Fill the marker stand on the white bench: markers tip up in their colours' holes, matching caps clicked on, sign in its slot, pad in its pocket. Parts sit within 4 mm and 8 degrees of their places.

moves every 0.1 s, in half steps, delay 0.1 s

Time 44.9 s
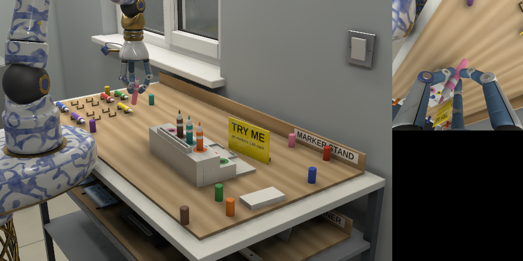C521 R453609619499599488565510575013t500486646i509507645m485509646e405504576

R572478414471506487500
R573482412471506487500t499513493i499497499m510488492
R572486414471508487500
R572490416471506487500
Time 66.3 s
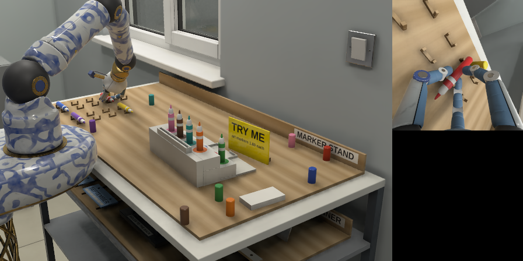C521 R413644712461571559553465577019t500480646i515509645m487508647e434545613

R527454455487510501500i497498499m507492495
R541456434481514499500t500507497i499500500
R552462417477516500500t500508497i498499500m507490495
R557468408476518502500t500509496i496498499m508489494
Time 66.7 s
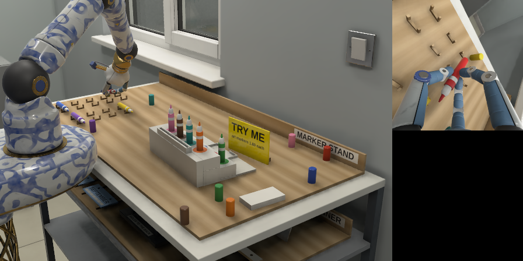C521 R419635703465575556559472576013t500482646i511506644m489509645e430534607

R555472407474518501500t500510495i496497498m509488493
R555474407473520503500m509488493
R556476406473520503500
R558480406474518501500m509488493
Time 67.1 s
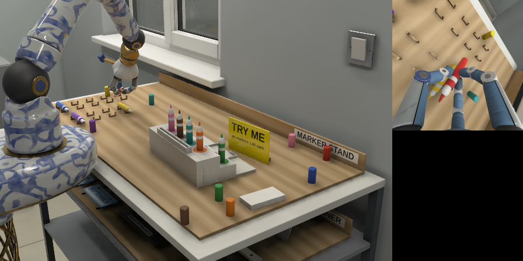C521 R431629684471584546569485571013t500482646i511506644m489508645e426522598

R558482406474518501500
R558482406474520501500i497498499m508487493
R559482404474520501500e484482479
R558484406473518503500
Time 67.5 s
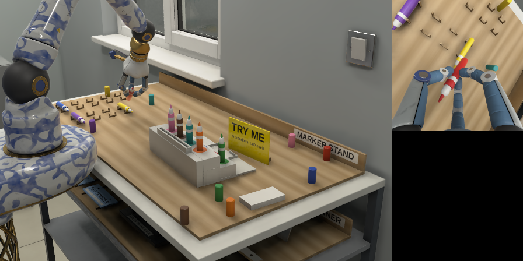C521 R444625664476591535579497562013t500482646i511506644m489507645e423515591

R557484408473518503500
R560484407474518501500i499499499m509487492
R560484407474518501500
R559484404471520502500
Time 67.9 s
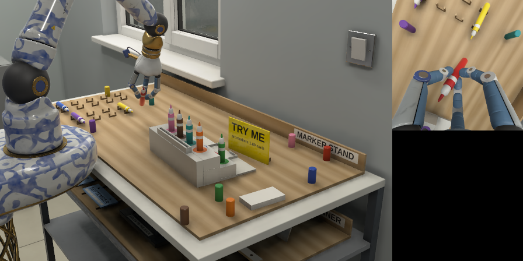C521 R457622644479595521586508550013t500482646i510506644m488507645e422513586

R558484406471520502500
R560484407474518501500
R560484407474518501500i500499500
R560484407474518501500
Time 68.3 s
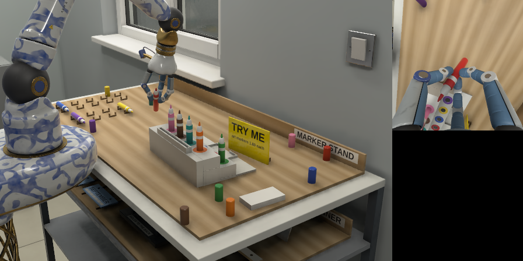C521 R470618624480598506592517535013t500482646i511506644m489507645e424512584

R560484407474520501500
R560486407474520501500
R560486407474518501500e529520508
R560488407474518501500e534524511
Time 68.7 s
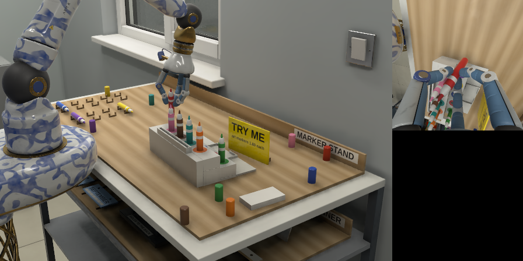C521 R483615604479597491596522517013t500482646i511506644m489507645e429514583

R560488407474520501500t499511495i501499501e540528508
R560490407474520501500
R560492407474518501500
R560496407474518501500
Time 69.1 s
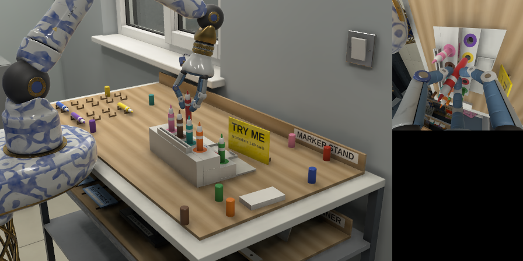C521 R496612584476594477597525499014t500482646i512506644m489507645e437520584

R557502410476518502500
R545510431483514500500
R529516455489508500500
R513514477494504500500t499509496i501500500m507489494
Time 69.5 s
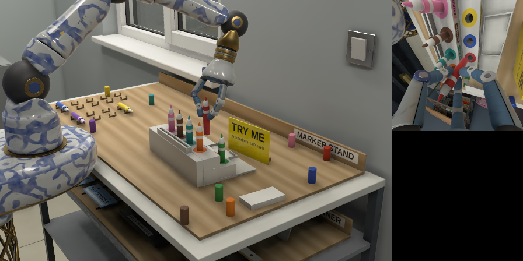C521 R507613565471589466595525483014t500482646i512506645m489507645e449529583

R505512491496500499500t499507497i502501501m505491496
Rt499508497m506491496
Rt499509496
R499500502i494498496m507492495
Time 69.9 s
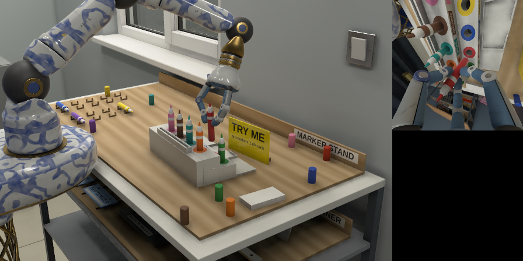C521 R509615562471588463595524481015t500482646i513506645m488507646e451532583

Rt500505498i497500498m504495497
Ri499500499m503494497
Rt500506497m505492496
Rt500508497i499498500m506491496
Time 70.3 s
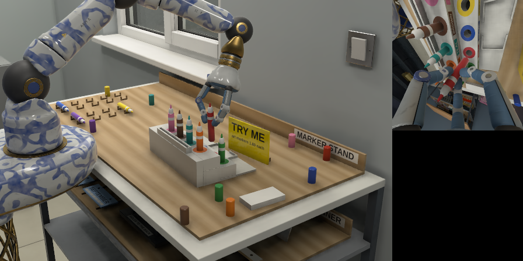C521 R509615562471588463595524481015t500482646i512507644m488508646e451532583

hold
R500502500
R501516498497500503500m506491495
R499532497494500504500
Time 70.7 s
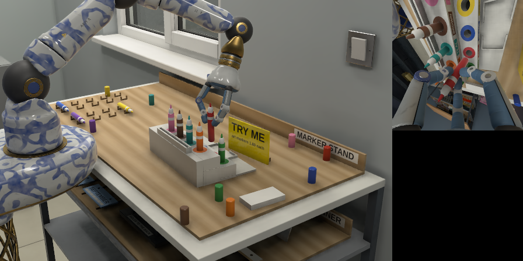C521 R509615562471588463595523481014t500482646i512506644m488508646e451532583

R500536500494500504500
R500534500494500504500
R500528500
R500524500
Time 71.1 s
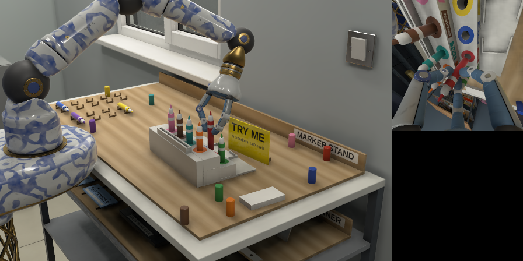C521 R509622562468586459594526480014t500482646i512506644m488508646e454537585

R500522500
R500526500
R500530500
R500528500
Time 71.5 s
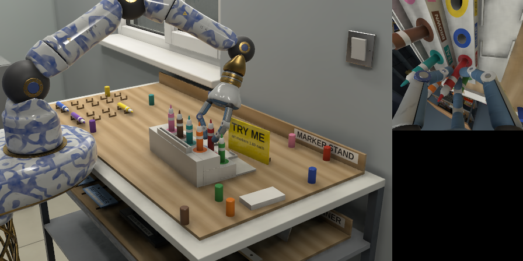C521 R509628562468585459594526480014t500482646i512506644m488508646e455540586

R500518500
hold
hold
hold
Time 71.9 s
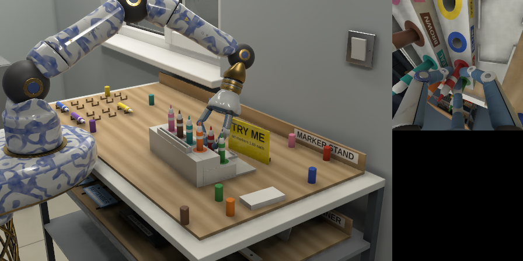C521 R509632562468585459594526480014t500482646i512506644m488508646e456542587

hold
R501502498t500506497i500499499m504494497
R501506498t500502499i500499500m501498499
R500506500t500499500i501500500m499500500
Rt500499500i501501500m499500500
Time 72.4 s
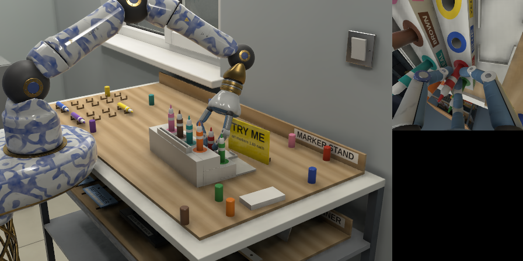C521 R509633562468585459594526480016t500481646i512506644m488509646e457542587

R500496500t500498500i502501500m498501500
R500490500t500498500i503502500m498501500
R506480507t500494500i506504501m493503500
R511466517502500501500t500494500i508505501m491504500
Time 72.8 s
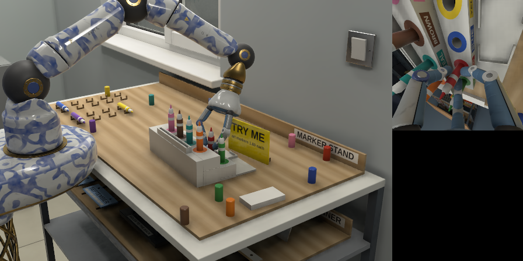C521 R509631562468585459594526480020t500479646i514507644m486510646e456542587

R509450533506496500500i507505501
R498442546513490500500i505504501
R475446563517486500500i503502501
R453458576522484499500
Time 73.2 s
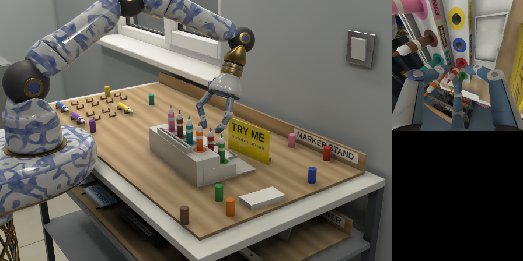C521 R510621570470588463595527486036t500473646i522513646m478513646e454538586

R437470584524482498500
R428480580523482500500e434442506
R423490576523482500500
R421496575523484500500
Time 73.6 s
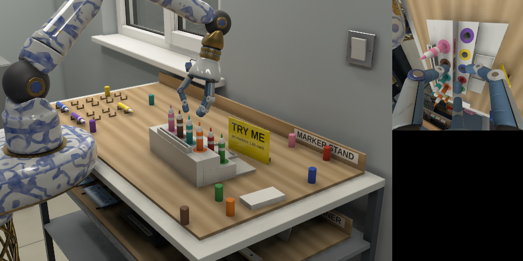C521 R496616588475593475596527503037t500473646i523513646m477513646e441525587

R418500572525484501500
R419502570525482501500
R419506570523482500500
R417508570523482500500
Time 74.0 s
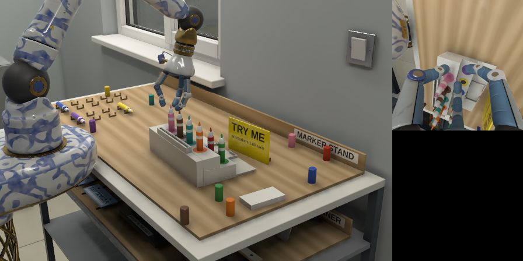C521 R479616603477597488595525521037t500473646i523513646m477513646e429515584

R416508567525482501500
R416508567526484499500
R418510568526484499500
R418510568523482500500
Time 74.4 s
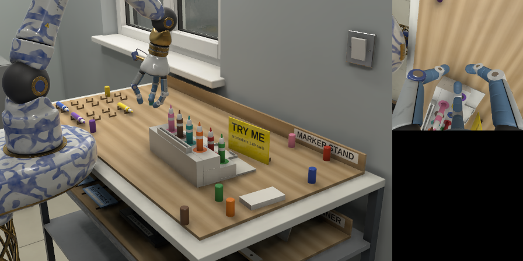C521 R460618618479598503591519537037t500473646i523513646m477513646e420509580

R418510566523482500500
R418510566525482501500
R418512568526482499500
R418512568524482498500
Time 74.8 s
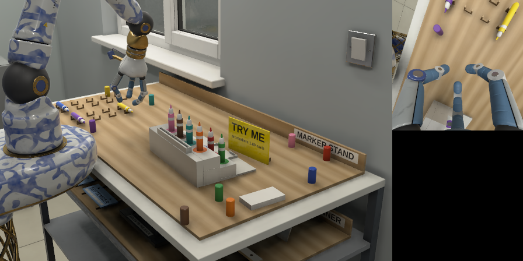C521 R442621633477596517585511552037t500473646i523513646m477513646e414506578

R418510568523482500500
R418510568525482501500
R418512568526482499500
R419512568526482499500
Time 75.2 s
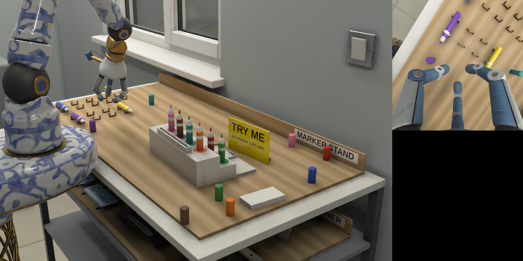C521 R424623648475592530577501564037t500473646i523513646m477513646e411506579

R419512568525482501500e501512526
R419514568525482501500
R419514570526482499500
R419514570526482499500
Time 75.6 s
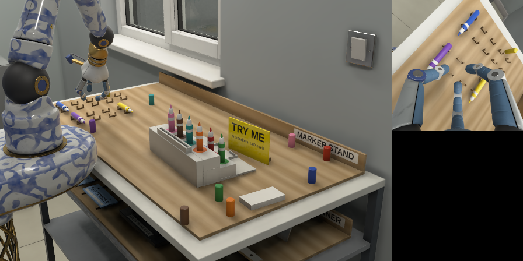C521 R406626662470586542568488572037t500473646i523513646m477513646e411508584

R419518568525482501500
R419520570525482501500
R421522571525482501500e550552550
R426524567525484501500e508548560
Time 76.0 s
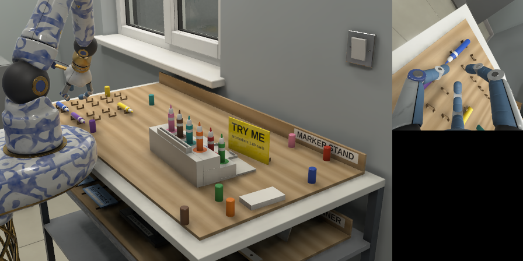C521 R387630677464578552558475578037t500473646i523513646m477513646e418515593

R445526552519488501500
R465526536515492499500
R487520519
R497512508
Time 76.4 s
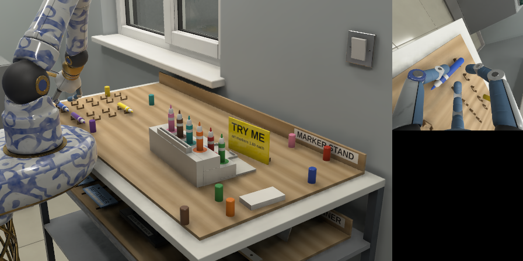C521 R376636686459571557551465579037t500473646i523513646m477513646e415524605

hold
R502502501
hold
hold
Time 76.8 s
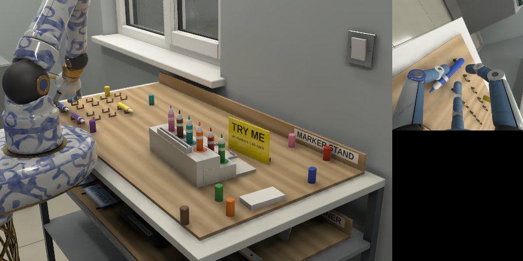C521 R376637686460571558551465579037t500473646i523513646m477513646e415524606

hold
R500512500t500504500i496498500m503498500
R499524502500504500500
R497530501t500504500
R500528500t500504500i496498500m503498500
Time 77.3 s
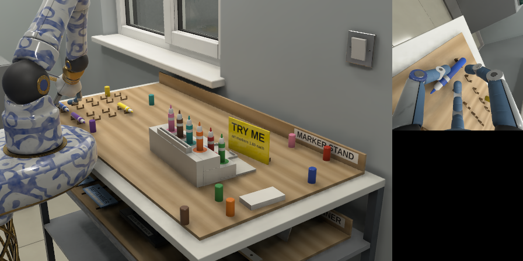C521 R376640687460571558552465578031t500477646i520511646m479512646e412526609

R503522499t500504500m503498500
R500514500t500504500i496498500m503498500
Rt500499500i496498500m503498500
R503502499i496498500m503498500
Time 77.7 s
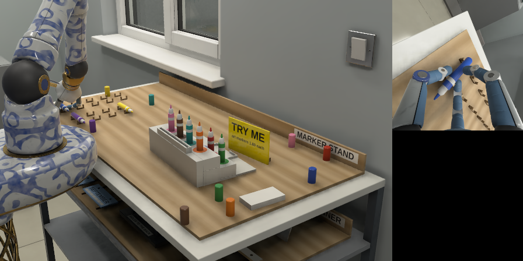C521 R376644687460571559553465578024t500480647i517510646m482510646e411528611

Ri501500500m503498500
Rm504498500
Rm504498500
Rm504498500
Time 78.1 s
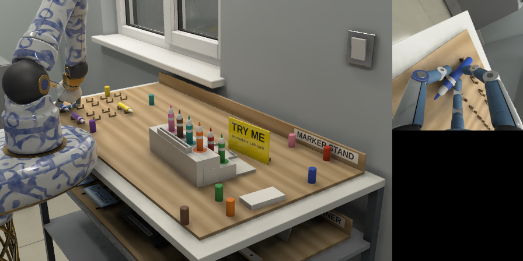C521 R376644687460571559553465577023t500478646i517510647m485509647e411528611

R500502500i499500499m501499499
R500500500t500504498i493497497m505496496
R503488499t500509497i488494495m510493494
R504474495498502499500t500511495i486492493m513492492
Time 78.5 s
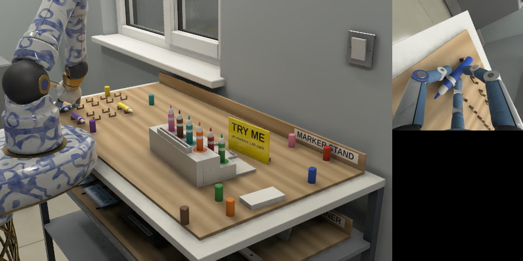C521 R376644687460571559553465578022t500478646i517509646m487508646e411528611

R520460482494506500500i490494495m512492493e523470461
R533454467489510500500i493496497e541464447
R538460465487510501500t500508497i497498499m508491495e545470446
R534472466487508501500t500509497i495498498m509490494e549482454
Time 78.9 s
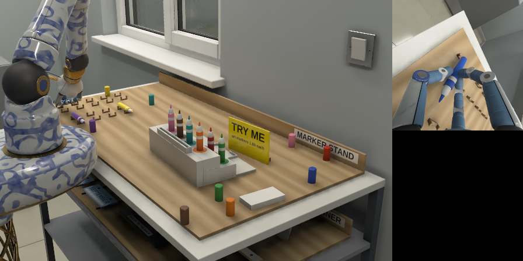C521 R381636682464574557557469576011t500481645i509505643m491508645e418521601

R531482467487506500500e563494457
R532488465487506500500m508489494e607522452
R545480459485512501500t500508497i497499499m506490495e654552429
R566466448482516502500t500509496i496499498m507489494
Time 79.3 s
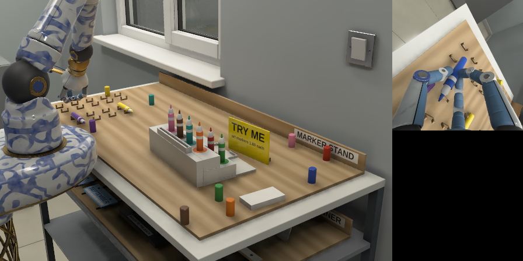C521 R387633676466579552560476576011t500481646i509505643m491508645e430522594

R575460434478518502500i495498498m508489494
R574466427476518502500
R574470427476518502500i496498498
R576474428475518504500
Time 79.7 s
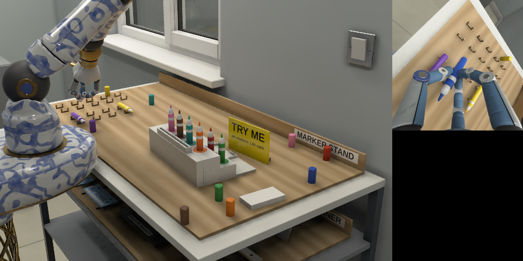C521 R403625663473585544571486569011t500481646i508505643m491508645e453528574

R577474428473518503500m508488493
R577474428473518503500e510498427
R577474428473518503500e500494432
R577476428473518503500
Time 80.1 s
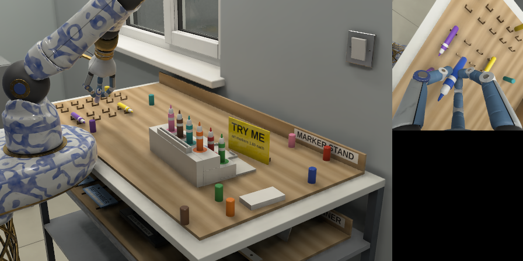C521 R420619647477592532580499560011t500481646i508505643m491507645e458529556

R577476430474520501500
R577474430474520501500
R577474430474518501500t500510495i497499498m507487493
R579476429473518503500e486488469
